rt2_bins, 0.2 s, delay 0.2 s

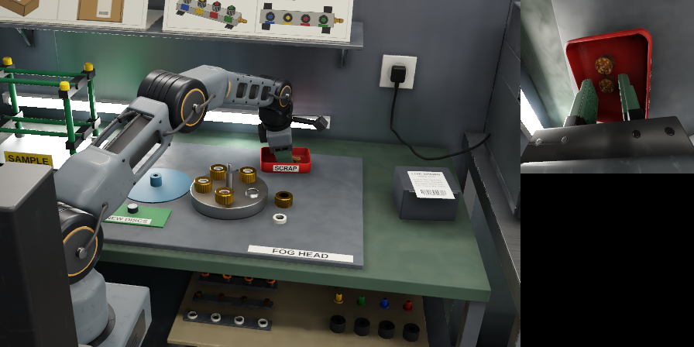R 678 -290 43, 33 -15 -93, -94 -16 -30, 31. Base. Camera -670 -404 698, 88 11 -47, 14 -99 3

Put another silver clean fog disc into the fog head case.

0 108 149 144 131 134 128 172 128 128 128
